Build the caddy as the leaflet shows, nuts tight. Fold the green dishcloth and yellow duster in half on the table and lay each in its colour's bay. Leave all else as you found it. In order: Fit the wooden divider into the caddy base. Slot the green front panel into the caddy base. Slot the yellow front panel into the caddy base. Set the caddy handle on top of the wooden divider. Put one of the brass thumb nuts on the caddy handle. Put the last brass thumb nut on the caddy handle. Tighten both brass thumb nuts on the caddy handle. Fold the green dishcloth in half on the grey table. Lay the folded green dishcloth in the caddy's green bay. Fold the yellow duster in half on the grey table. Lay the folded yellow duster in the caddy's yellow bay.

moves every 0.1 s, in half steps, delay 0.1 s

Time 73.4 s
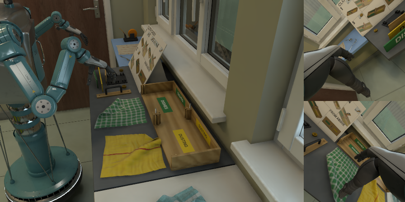C531 R444639526500600500596500529096t515488623i521606624m504606625e395641473 L375647688500600500404500471096t515512623i521394624m504394625e292631659

hold
R500502500 L500502500
Re489494495 Le499494496
R500502500e480484492 Le496486491
Re473476490 Le493480487
Re470474489 Le494478485
Re467470489 Le494474485
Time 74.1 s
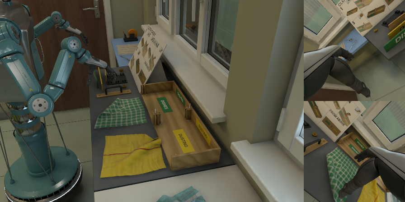C531 R444639526500600500596500529096t515488623i521606624m504606625e392638472 L375647688500600500404500471096t515512623i521394624m504394625e291628658

Re469468491 Le494474485
Re471470491 Le495474486
R500500500e475474493 L500500500e496478488
R500498500e482478496 Le497482490
Re489486498 L500498500
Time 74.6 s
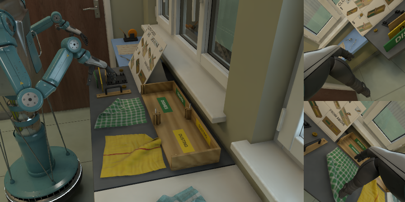C531 R444639526500600500596500530096t515488623i521606624m504606625e385630469 L375648688500600500404500470096t515512623i521394624m504394625e290622654

hold
L500500500
hold
L500498500
hold
hold
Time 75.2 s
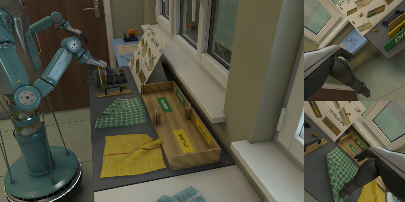C531 R444639526500600500596500529096t515488623i521606624m504606625e383628469 L375648688500600500404500471096t515512623i521394624m504394625e290621653

B501498499
B504492497
B508484494
B512476491
B515468488
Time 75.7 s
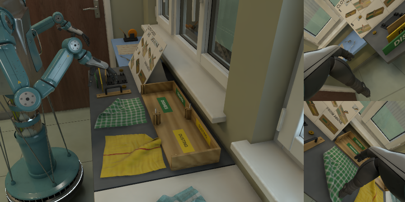C531 R447639521500600500596500528096t515488623i521606624m504606625e385628466 L380648684500600500404500472096t515512623i521394624m504394625e294620651

B518461485
B521455483
B524450481
B526446479
B528443478
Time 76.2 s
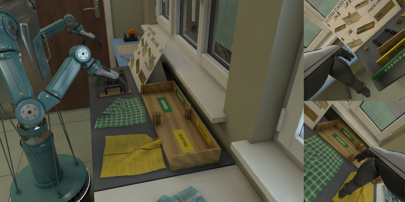C531 R463639493500600500598500522096t515488623i521606624m504606625e396628444 L406648660500600500402500478096t515512623i521394624m504394625e316620634

B529440477
B529438476
B529438476
B528439477
B527441478
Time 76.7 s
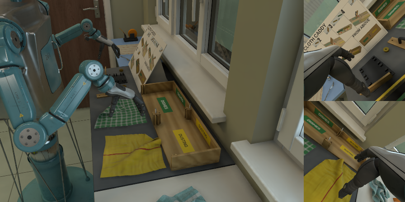C531 R481639452500600500599500513096t515488623i521606624m504606625e411628410 L441647624500600500401500487096t515512623i521394624m504394625e348620607

B526444478
B525448479
B523452482
B520458484
B517465486
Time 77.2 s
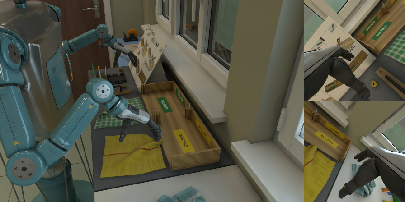C531 R495639416500600500600500505096t515488623i521606624m504606625e421628378 L467647590500600500400500495096t515512623i521394624m504394625e374620579

B514472489
B511479492
B507486495
hold
hold
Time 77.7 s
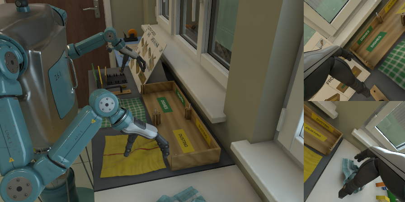C531 R499639400500600500600500502096t515488623i521606624m504606625e425628363 L478647575500600500400500498096t515512623i521394624m504394625e386620566

hold
hold
hold
hold
hold
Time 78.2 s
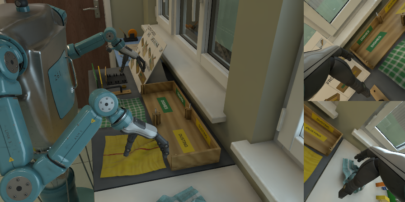C531 R499639401500600500600500502096t515488623i521606624m504606625e425628363 L478647575500600500400500498096t515512623i521394624m504394625e386620565

L488490514t500498501i500502501m500502500
L474478529500498500500t500493501i500507501m500508500
L456470549500496497500t500489501i500511501m500512500
L442468566500496497500t500488500i500513500m500512500
L432476576500496497500t500488500i500511500m500512500
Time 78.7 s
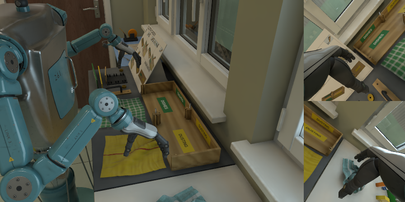C531 R499639401500600500600500502096t515488623i521606624m504606625e425628363 L471643583502600500400502496084t515503624i521404626m504403625e382618566

L428486581500494497500t500488500i500511500m500512500
L426502582500494497500t500486500i500512500m500512500
L428516581500494497500t500487500i500511500m500512500
L431530579t500489500i500512500m500512500
L432540576502496499500t500491500i500512500m500512500
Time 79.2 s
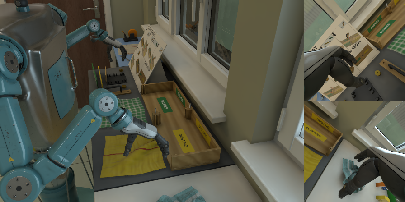C531 R499639401500600500600500502096t515488623i521606624m504606625e425628363 L452642604505600500400505491047t515484624i521422626m504422625e372615564

L433548575502494499500t500491500i500513500m500512500
L435552574500494497500t500491500i500506500m500511500
L438556569500496497500t500491500i500506500m500505500
L447558560502496499500t500496500m500503500
L463550541t500496500
